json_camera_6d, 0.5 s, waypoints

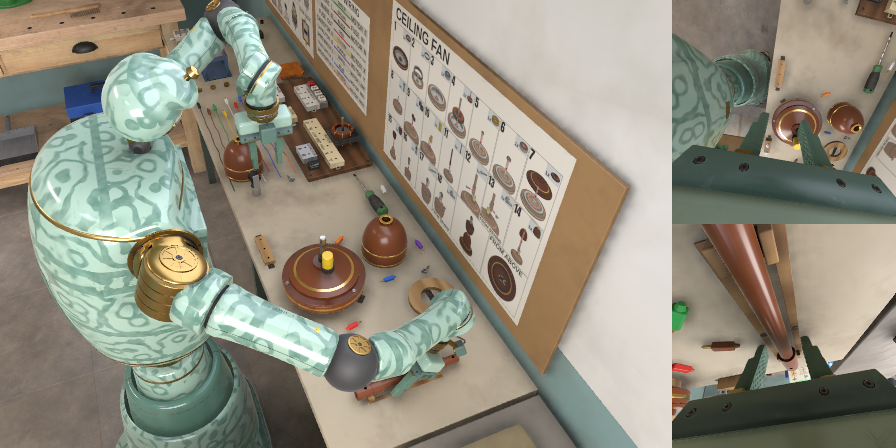R 117 328 1217, -53 74 41, 37 64 -68, 46. L -151 -140 1269, -1 71 71, 94 -23 24, 42. Base. Camera 1103, -1 -72 -70
{"right": {"position": [0.117, 0.328, 1.217], "rotation": [0.763, 0.205, 0.614, 0.372, 0.637, -0.675], "gripper": 0.046}, "left": {"position": [-0.151, -0.140, 1.269], "rotation": [-0.335, -0.670, 0.663, 0.942, -0.231, 0.243], "gripper": 0.042}, "base": [0.000, 0.000, 0.000]}

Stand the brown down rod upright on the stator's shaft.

{"right": {"position": [0.117, 0.329, 1.219], "rotation": [0.763, 0.204, 0.614, 0.372, 0.637, -0.675], "gripper": 0.046}, "left": {"position": [-0.151, -0.140, 1.269], "rotation": [-0.344, -0.661, 0.667, 0.939, -0.240, 0.246], "gripper": 0.042}, "base": [0.000, 0.000, 0.000]}
